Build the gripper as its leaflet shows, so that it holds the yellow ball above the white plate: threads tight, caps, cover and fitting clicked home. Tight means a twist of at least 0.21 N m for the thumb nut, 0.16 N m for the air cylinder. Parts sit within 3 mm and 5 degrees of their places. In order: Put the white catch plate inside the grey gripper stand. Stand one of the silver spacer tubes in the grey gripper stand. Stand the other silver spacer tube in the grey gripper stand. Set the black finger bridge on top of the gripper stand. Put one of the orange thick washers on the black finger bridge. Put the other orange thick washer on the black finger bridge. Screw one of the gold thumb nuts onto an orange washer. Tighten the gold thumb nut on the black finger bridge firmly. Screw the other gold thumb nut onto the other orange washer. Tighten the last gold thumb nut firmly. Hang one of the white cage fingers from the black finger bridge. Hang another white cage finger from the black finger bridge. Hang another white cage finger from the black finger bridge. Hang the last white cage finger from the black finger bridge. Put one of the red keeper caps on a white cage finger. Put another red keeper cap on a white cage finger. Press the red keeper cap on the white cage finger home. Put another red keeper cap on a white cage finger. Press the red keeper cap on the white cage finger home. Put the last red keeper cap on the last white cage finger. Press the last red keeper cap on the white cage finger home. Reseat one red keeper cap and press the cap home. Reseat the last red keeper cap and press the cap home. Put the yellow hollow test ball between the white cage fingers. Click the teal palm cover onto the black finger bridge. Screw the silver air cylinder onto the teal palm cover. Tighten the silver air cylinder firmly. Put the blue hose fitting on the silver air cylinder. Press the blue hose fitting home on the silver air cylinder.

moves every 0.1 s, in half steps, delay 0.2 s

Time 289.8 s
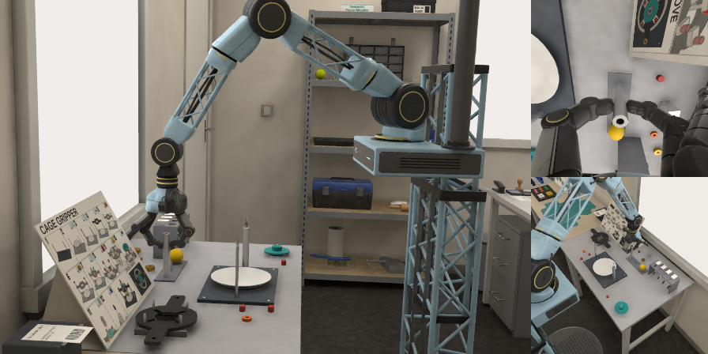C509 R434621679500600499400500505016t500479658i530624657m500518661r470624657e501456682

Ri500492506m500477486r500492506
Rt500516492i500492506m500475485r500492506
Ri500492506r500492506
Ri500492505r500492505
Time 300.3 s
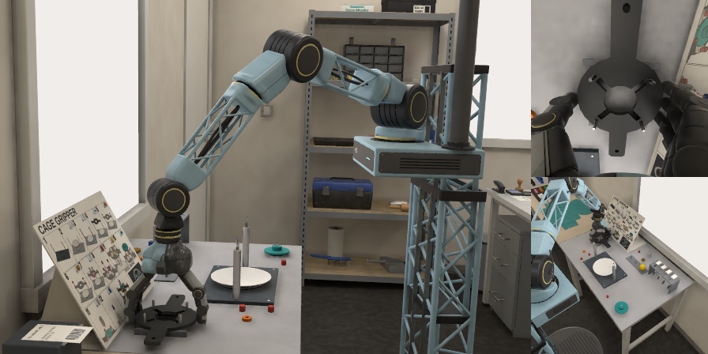C509 R448637595500600499400501506143t500416676i530576678m500583678r470575678e518484636

Rt500532504i500483502m500482503r500485502
Rt500532503i500482501m500480502r500485501
Ri500482502
Ri500483502
R500490500m500481503
R501470502t500530504i500484502m500482503r500487502
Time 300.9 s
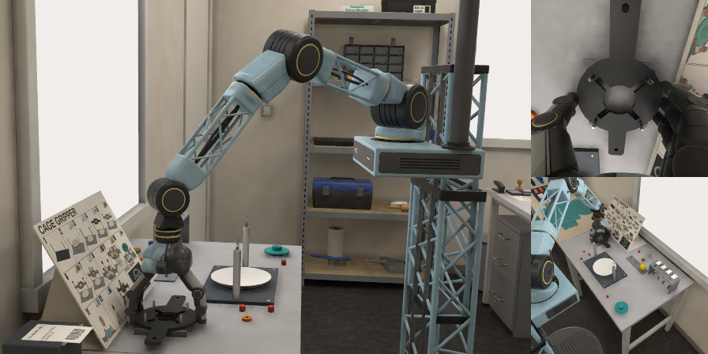C509 R448637595501600499400501506137t500418676i530574678m500579678r470572679e518484636

R503438508t500528504i500485502m500483503
R510400520t500527504i500486502r500488502
R521384537m500484503
R532388558t500526504r500489502
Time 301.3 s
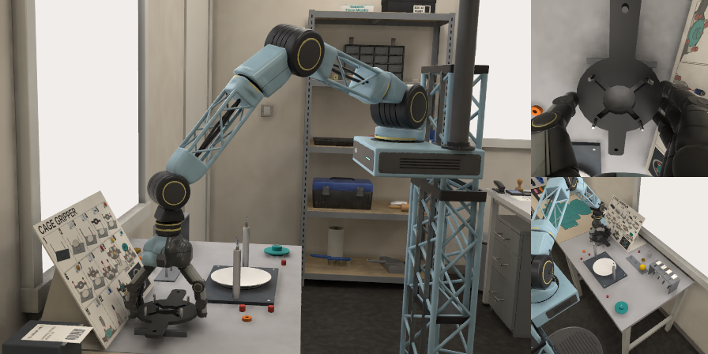C509 R449628596500600499400500506137t500418676i530574678m500579678r470572679e521473638

R540402578502500499500
R545414591
R551428599
R555438604
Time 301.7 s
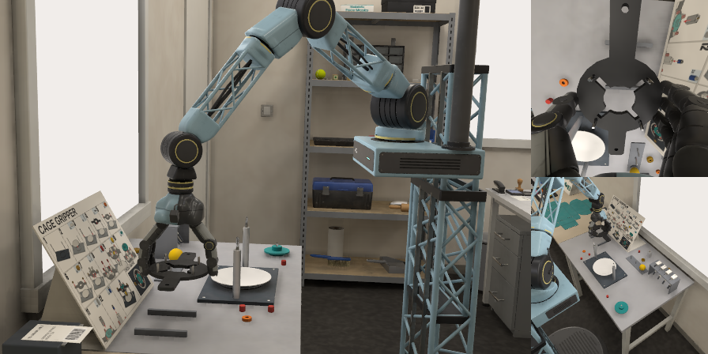C509 R456606609499600498400499506137t500418676i530574678m500579678r470572679e528448648

R557446610
R560454613
R561464615
R561472615
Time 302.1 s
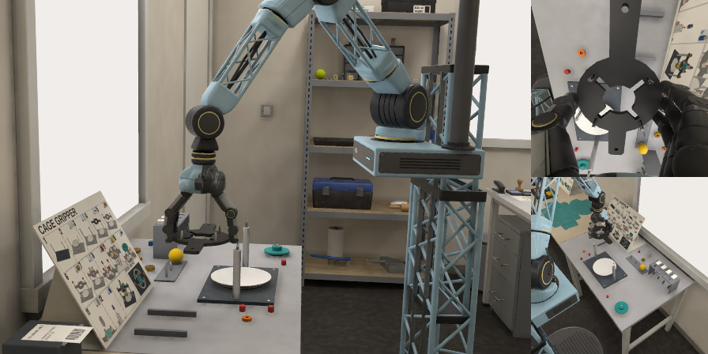C509 R467593631499600498400499506137t500418676i530574678m500579678r470572679e535430662

R559480616
R561490618
R555506604
R540522575
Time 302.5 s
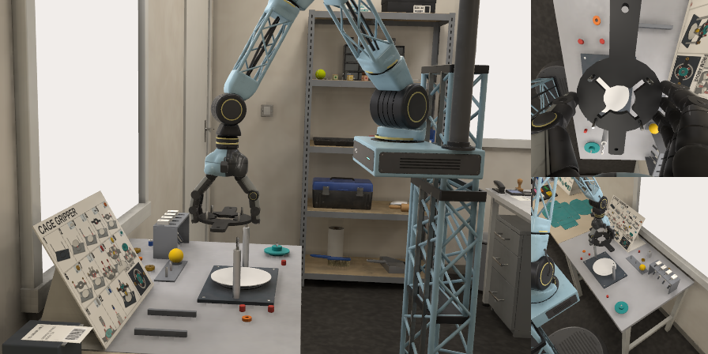C509 R480588655499600498400500505137t500418676i530574678m500579678r470572679e539418677

R523526543
R509516518
hold
hold
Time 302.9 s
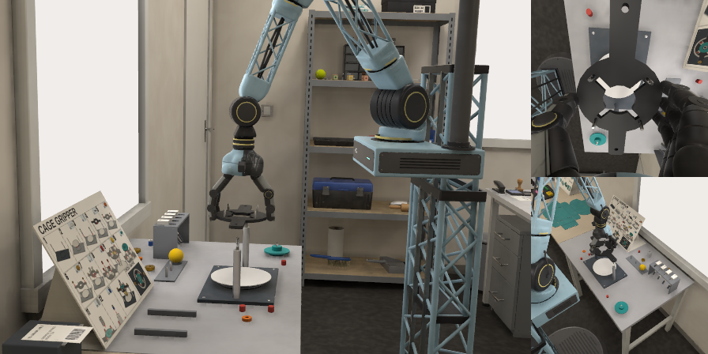C509 R488592669500600499400500506137t500418676i530574678m500579678r470572679e537417682

hold
R502516499
R504532499
R503534500
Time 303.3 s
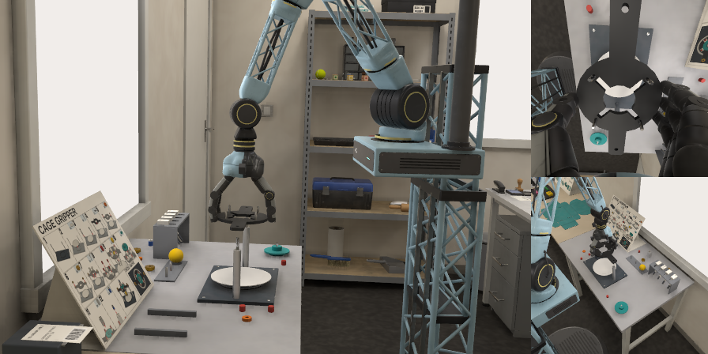C509 R488592669500600499400500506137t500418676i530574678m500579678r470572679e536418681

R501524502
R501512502
hold
hold
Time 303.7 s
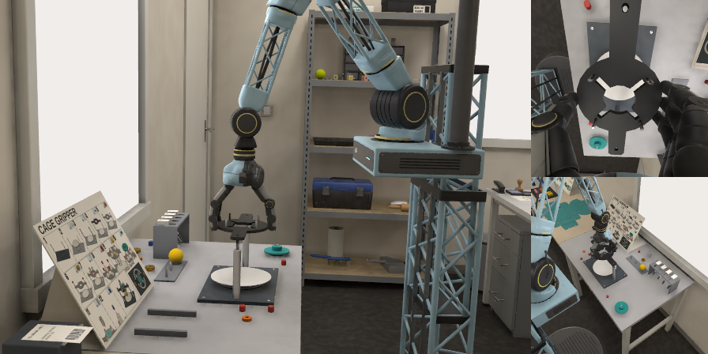C509 R488598669500600499400501506137t500418676i530574678m500579678r470572679e532422680

Rm500482503r500489501
R500500500
R500508500
R500518500
R501524502
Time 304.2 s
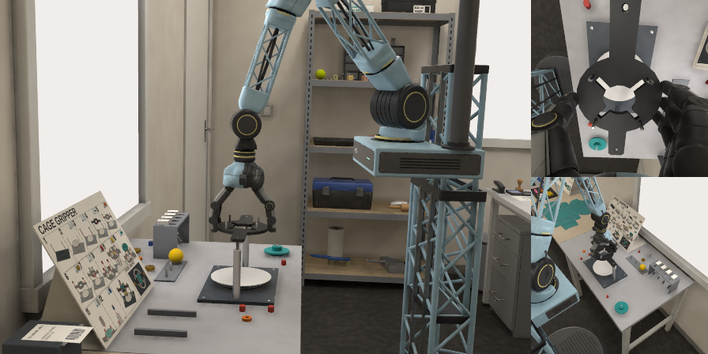C509 R488599669500600499400500506137t500418676i530574678m500579678r470572679e531423680

R501524502
R500518500
R500516500
Rt500525504i500487502m500483503
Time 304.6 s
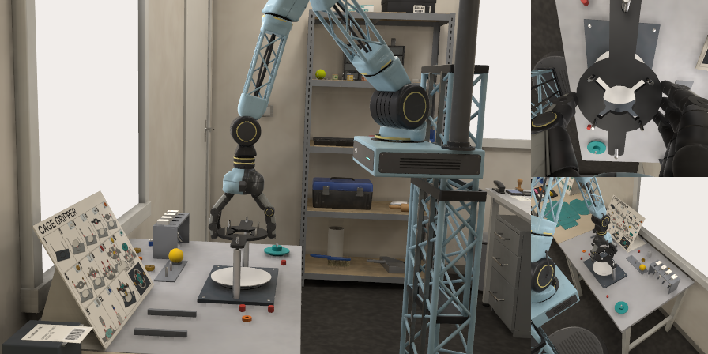C509 R488603669500600499400500506137t500418676i530574678m500579678r470572679e528425680

Rt500526504m500485503
R503516500
Rt500525504
hold
R501508502502500499500
R501502504
